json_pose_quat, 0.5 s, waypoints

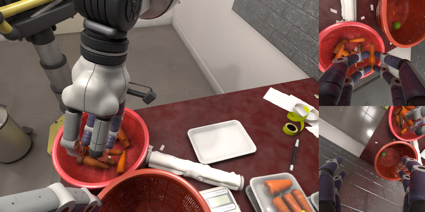R 814 -500 1048, 0 0 -100, 13 99 0, 202, tips 30 -117 235, 29 116 235, -29 116 235, -29 -116 235. L 657 -276 913, -2 -35 -93, 41 -86 32, 12, tips 29 19 234, 29 -19 233, -29 -13 235, -29 16 235. Camera 913 -389 1353, -34 55 -76, 83 56 3
{"right": {"position": [0.814, -0.500, 1.048], "rotation": [0.000, -0.065, -0.998, 0.000], "gripper": 0.202, "thumb": [0.030, -0.117, 0.235], "index": [0.029, 0.116, 0.235], "middle": [-0.029, 0.116, 0.235], "ring": [-0.029, -0.116, 0.235]}, "left": {"position": [0.657, -0.276, 0.913], "rotation": [0.174, 0.962, 0.205, -0.047], "gripper": 0.012, "thumb": [0.029, 0.019, 0.234], "index": [0.029, -0.019, 0.233], "middle": [-0.029, -0.013, 0.235], "ring": [-0.029, 0.016, 0.235]}}

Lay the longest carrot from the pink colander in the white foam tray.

{"right": {"position": [0.814, -0.500, 1.047]}, "left": {"position": [0.662, -0.271, 0.917], "rotation": [0.174, 0.962, 0.205, -0.048], "gripper": 0.000, "thumb": [0.029, 0.001, 0.226], "index": [0.029, 0.009, 0.221], "middle": [-0.029, 0.017, 0.220], "ring": [-0.029, -0.016, 0.219]}}
